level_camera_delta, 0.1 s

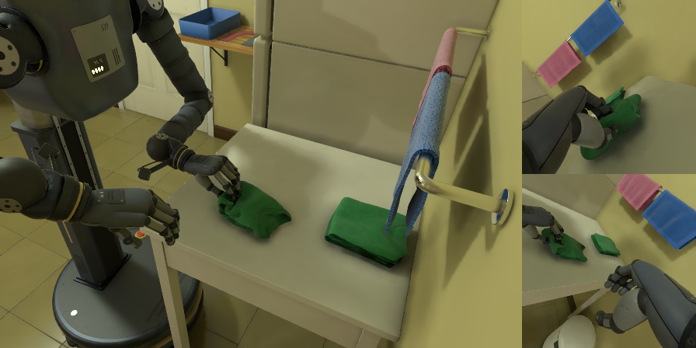R -171 470 427, 25 96 9, 91 -26 32, 41, tips 15 19 124, 21 75 125, 4 75 125, -12 76 121, -27 77 109. L -54 588 662, 62 72 -31, -64 70 32, 5, tips 15 -39 123, 21 -58 125, 4 -59 125, -13 -54 122, -27 -55 109. Base. Camera 1422, 2 61 79, 100 -4 0

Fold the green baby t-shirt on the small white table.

R500500500500500500501t500500500i500500500m500500500r500500500l500500500 L499500500501500501495t502487495i499510497m500505498r500500500l500500500
